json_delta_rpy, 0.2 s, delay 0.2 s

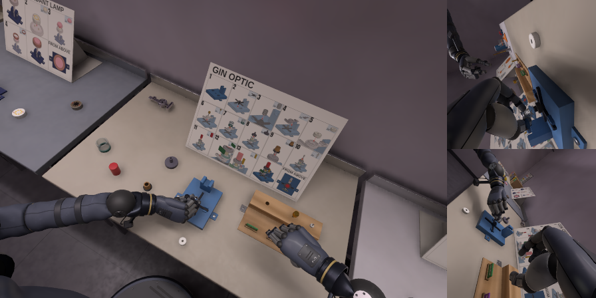R 453 -194 1032, 32 37 -87, 6 91 40, 18, tips 15 24 125, 15 71 125, 6 43 74, -10 40 66, -21 39 60. L 447 70 943, 90 -17 -41, 18 98 0, 5, tips 16 -33 124, 15 -61 125, 7 -44 68, -10 -42 60, -22 -40 55. Camera 216 -89 1647, 53 22 -82, 53 -84 12

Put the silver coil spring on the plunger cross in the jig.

{"left": {"position": {"x": -0.5, "y": -1.8, "z": -2.2}, "grip": 0.00}}
